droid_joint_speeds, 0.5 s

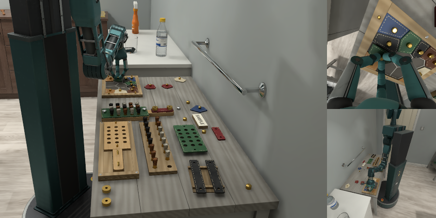R joints -106 8 109 14 -79 160, -51 374 37, 0 0 -100, 61 -79 0, 8, tips 0 -12 152, 11 6 152, -10 6 152. Torso joints 621. Base. Camera 821 -853 576, -40 81 -43, 89 46 5

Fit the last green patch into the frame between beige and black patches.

[0.00, 0.01, -0.06, 0.00, 0.05, -0.01, 1.00, 0.000, 0.000, 0.000, 0.000, 0.000, 0.002, 0.000, 0.000, 0.000, 0.000, 0.000, 0.000, 0.000]
